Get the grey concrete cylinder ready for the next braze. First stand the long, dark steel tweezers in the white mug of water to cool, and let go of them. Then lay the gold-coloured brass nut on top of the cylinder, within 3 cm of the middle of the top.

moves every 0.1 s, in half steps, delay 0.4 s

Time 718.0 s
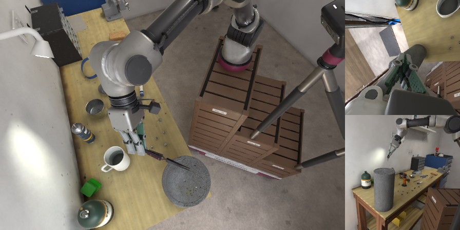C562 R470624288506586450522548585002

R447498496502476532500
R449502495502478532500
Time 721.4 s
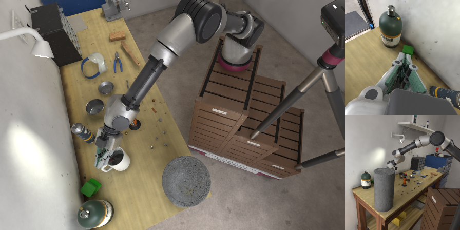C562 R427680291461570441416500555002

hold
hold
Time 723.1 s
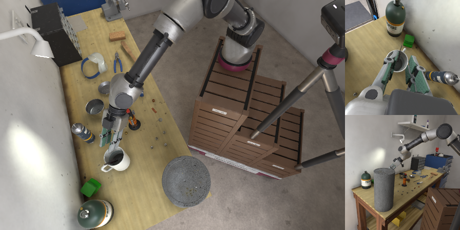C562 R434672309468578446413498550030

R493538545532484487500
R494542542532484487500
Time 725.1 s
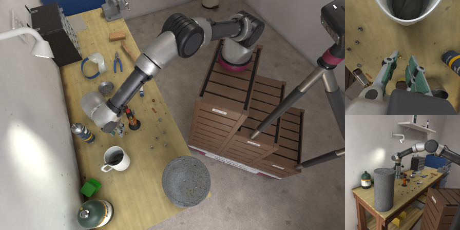C562 R431701333504600503401503517030

R504538502
R504528502
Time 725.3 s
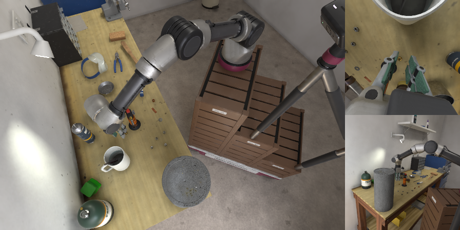C562 R432708334504600502402503518030

R503520501
R503514501
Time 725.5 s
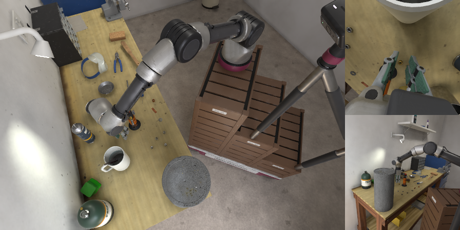C562 R433714334504600502402503519030

R501506502
hold
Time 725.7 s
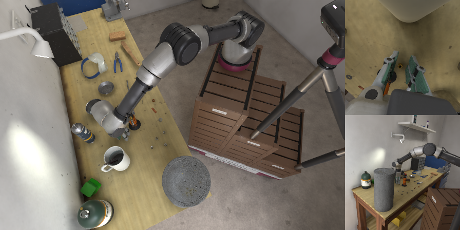C562 R433717334503600502402503519030

hold
R503500501500500500470
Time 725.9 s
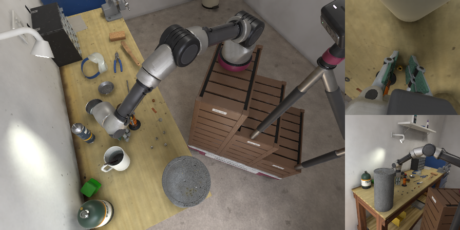C562 R433719334504600502402503519030

hold
hold
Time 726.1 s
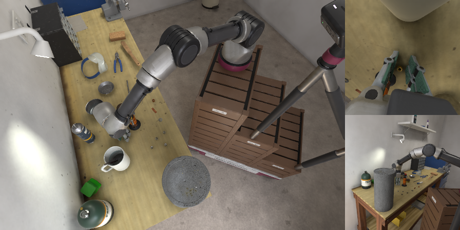C562 R433719334503600502402503519030

hold
hold
hold
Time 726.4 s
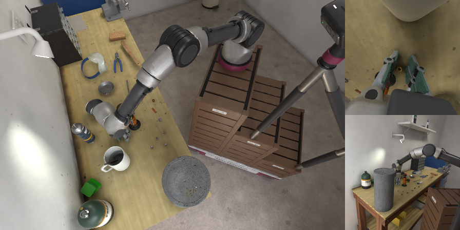C562 R433719334503600501402502519030

R503496501
R503484501
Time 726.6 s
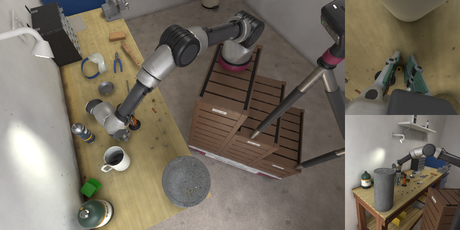C562 R433719334503600501402502519013

R503468501
R500444500
R498430497
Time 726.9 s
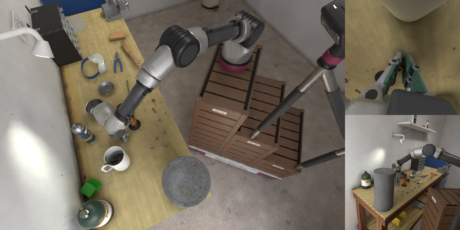C562 R433719334503600502402502519013

R497420495
R497426495
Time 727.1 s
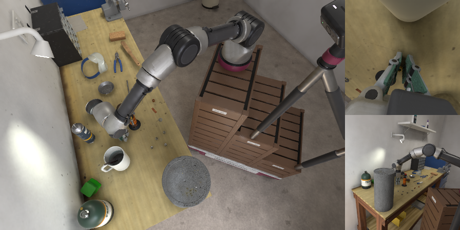C562 R433717334503600502402503519013

R497442495
R501460497
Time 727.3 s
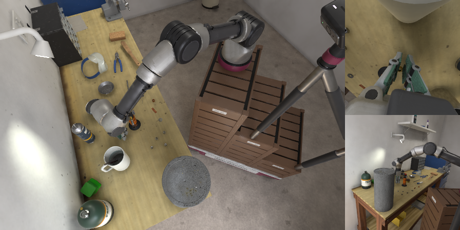C562 R433712334503600501402503519013

R502478499
hold
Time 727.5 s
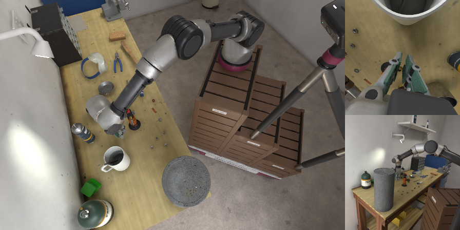C562 R432702333503600502402503519013

hold
hold
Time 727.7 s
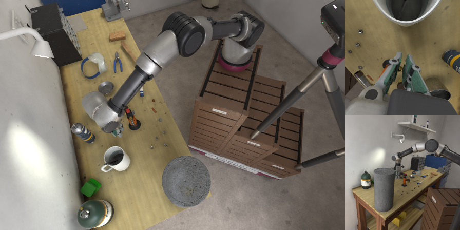C562 R432698333503600502402503519013

R503478498
R506458494
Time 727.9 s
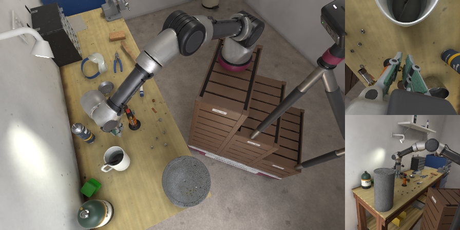C562 R431697332503600502402503519013

R512432485
R520414475
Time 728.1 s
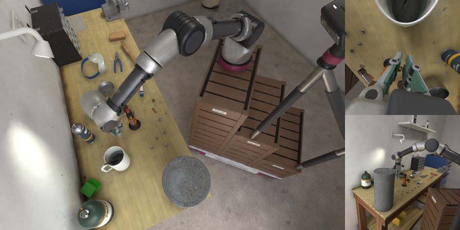C562 R431697332503600502402503519013

R534404464
R544404457
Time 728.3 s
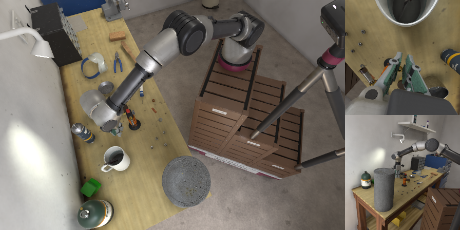C562 R432693332503600502402503519013

R552408452502502499500
R558414446
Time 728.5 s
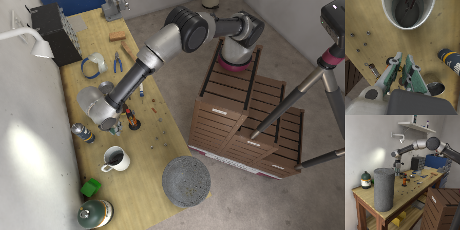C562 R433685329503600501402502519013

R563420443499504498500
R566426440499504498500
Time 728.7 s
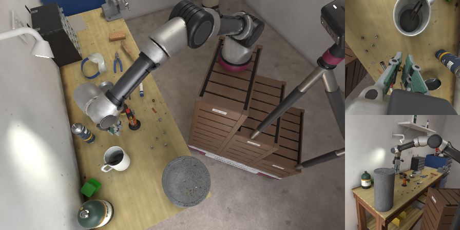C562 R436677326503600502402502519013

R571430440500504500500
R573434436500506500500
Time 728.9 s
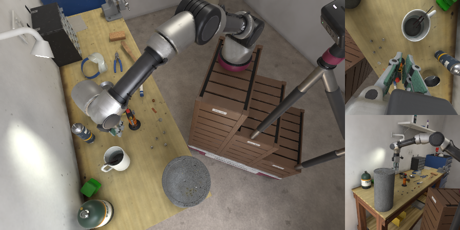C562 R444666319503600502402502520013

R575438435
R576442434499504498500
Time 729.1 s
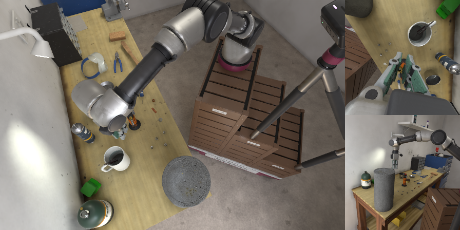C562 R450658313503600502402503522013

R579446435499506498500
R581450433500506500500
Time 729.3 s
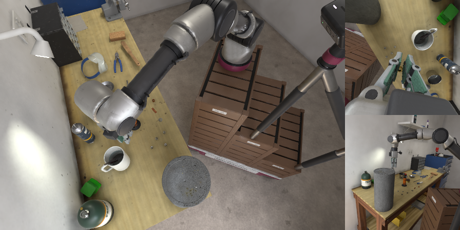C562 R458651306502600502403502524013

R581456431500504500500
R583460430500504500500
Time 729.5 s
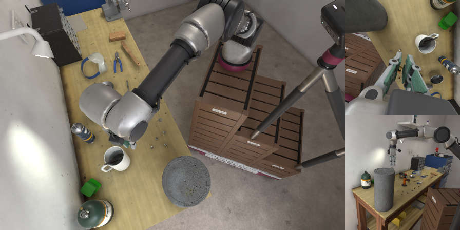C562 R464647300503600502403502525013

R583466430499506498500
R586472430499506498500
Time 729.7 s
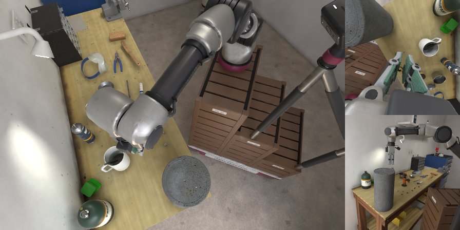C562 R474640291503600502404502528013

R586484430
R583496432500504500500
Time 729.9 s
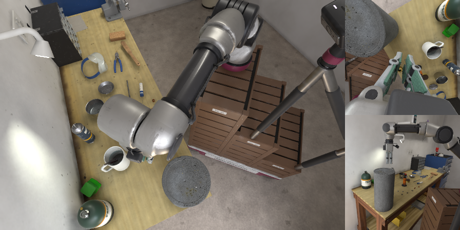C562 R482636284502600502404502529013

R563516447
R544530465
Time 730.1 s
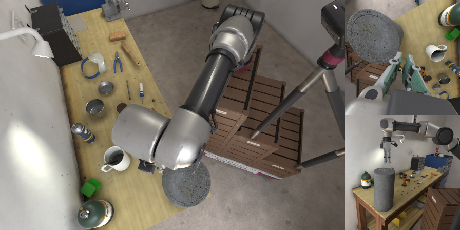C562 R489634278503600502405502531013

R524534485499500498500
R511530495
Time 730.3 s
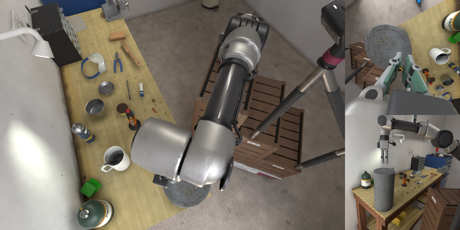C562 R500633269503600502405502532013

R503522501
R501518502
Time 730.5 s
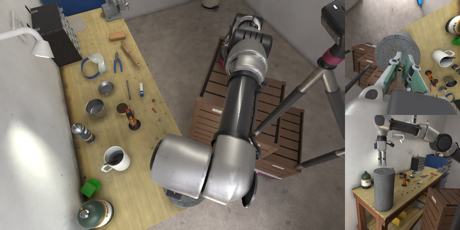C562 R505636265503600502406502533013

R504514502
R503512501
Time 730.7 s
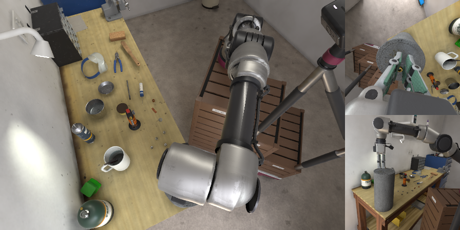C562 R506639264503600502406502533013

R503506501
hold
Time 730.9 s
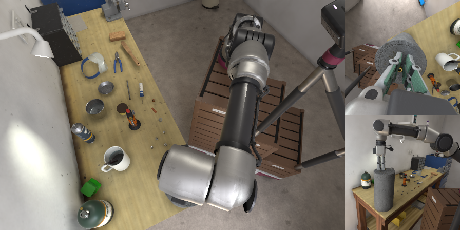C562 R506642264503600502406503533013

hold
R501504502500500500519
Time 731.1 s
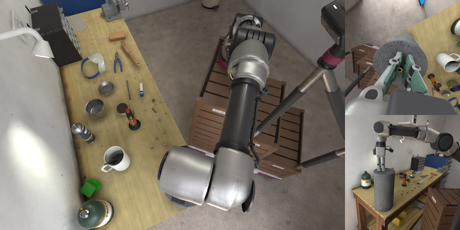C562 R506643264503600502406502533013

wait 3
R501504502
hold
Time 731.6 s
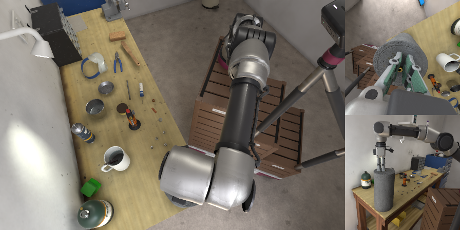C562 R506643264503600502406502533013

R501494502
R502480503
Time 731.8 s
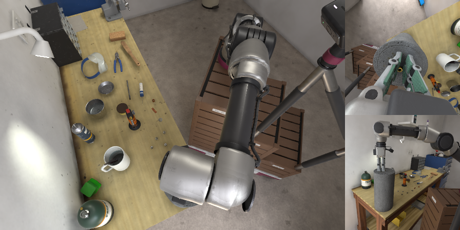C562 R506643264503600501406502533030

R503464505497500502540
R505456508489502505540
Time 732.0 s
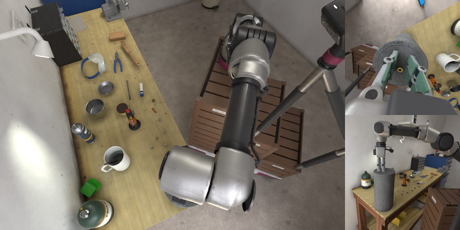C562 R506643264503600501406502533031

R508456512481502507540
R507458515476502511540
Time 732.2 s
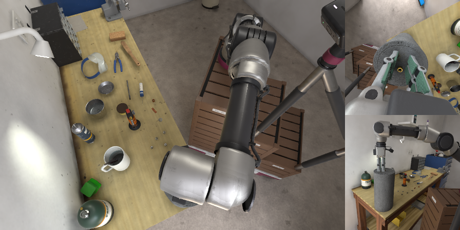C562 R506643264503600502406502533032

R508460516470502512540
R510460520467502514540
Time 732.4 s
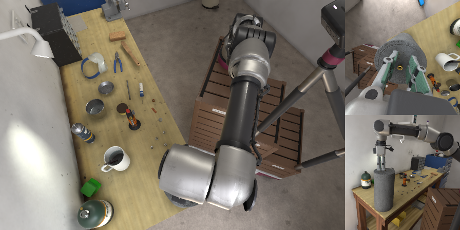C562 R506639264502600500406502533032

R511458524465502516540
R512458526465502516500
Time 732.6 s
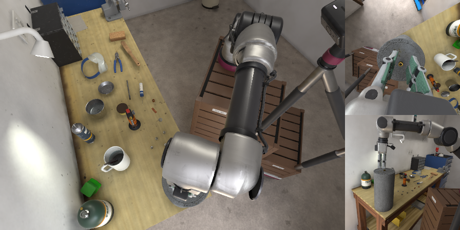C562 R506635265499600492406502534051

R512460526467502514500
R512464523470502512500
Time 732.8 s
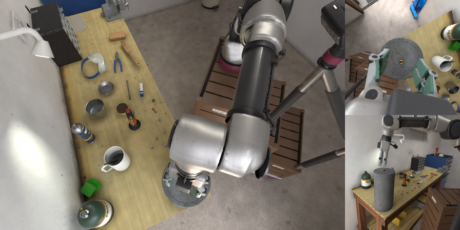C562 R507631267495598481406502534075

R510468520476502511500
R508470516484502508500
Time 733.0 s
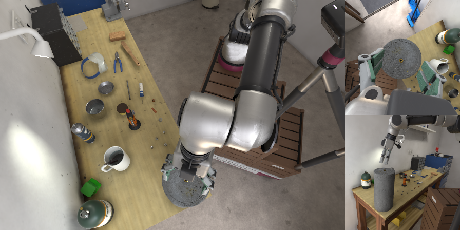C562 R508627269489594469406501535112

R507478510
R505486504497500502500
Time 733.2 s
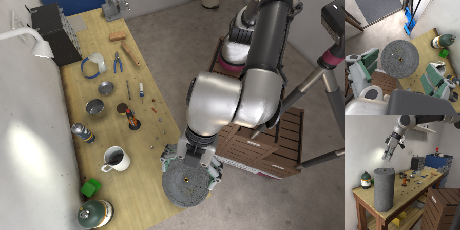C562 R509624271486591461406501535112

hold
hold
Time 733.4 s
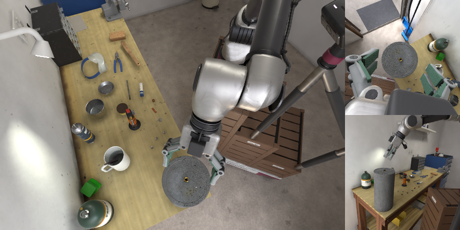C562 R509621273482586453407500536112

hold
hold
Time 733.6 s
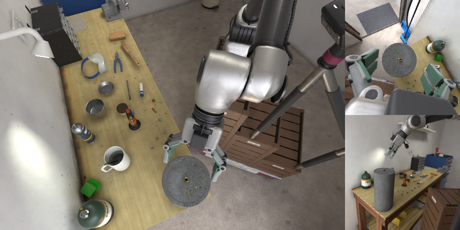C562 R510619274480584450407500536112

hold
hold
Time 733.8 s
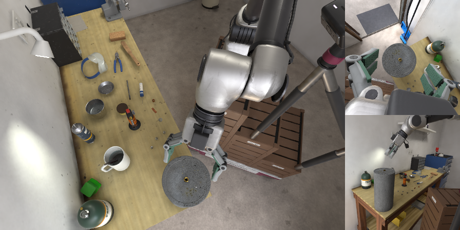C562 R510619274480584449407500536112

hold
hold
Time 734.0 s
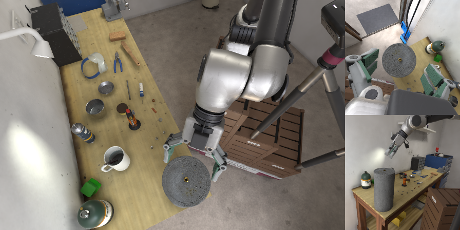C562 R510619274480584449407500536112

hold
hold
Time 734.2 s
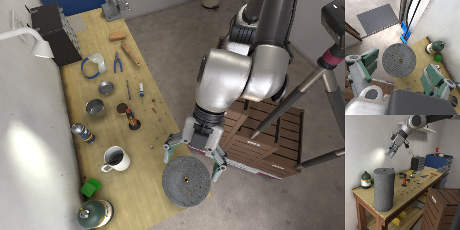C562 R510619274480584449407500536112

hold
hold
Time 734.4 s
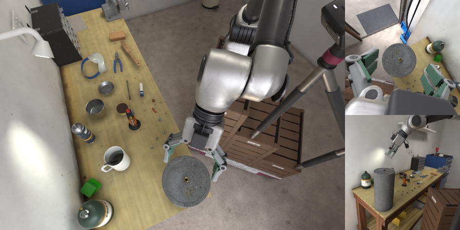C562 R510619274480584449407500536112

done
